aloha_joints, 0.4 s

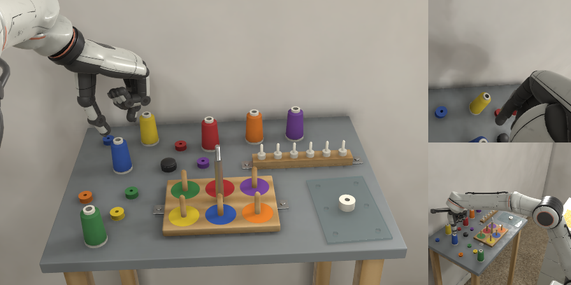R joints -11 27 79 -55 65 53, 767 32 114, 1 -1 -100, 73 -69 2, 23, tips 21 35 176, 22 98 178, 9 62 105, -14 57 94, -31 55 85. Torso joints 342. Camera -87 -207 627, 83 6 -55, 4 -100 -5
[-0.185, 0.471, 1.380, -0.959, 1.132, 0.924, 0.17, 0.021, 0.035, 0.176, 0.022, 0.098, 0.178, 0.009, 0.062, 0.105, -0.014, 0.057, 0.094, -0.031, 0.055, 0.085, 0.342]

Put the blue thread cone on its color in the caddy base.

[-0.194, 0.488, 1.456, -0.974, 1.047, 1.022, 0.17, 0.022, 0.035, 0.176, 0.022, 0.097, 0.178, 0.009, 0.062, 0.106, -0.014, 0.057, 0.094, -0.030, 0.055, 0.084, 0.342]
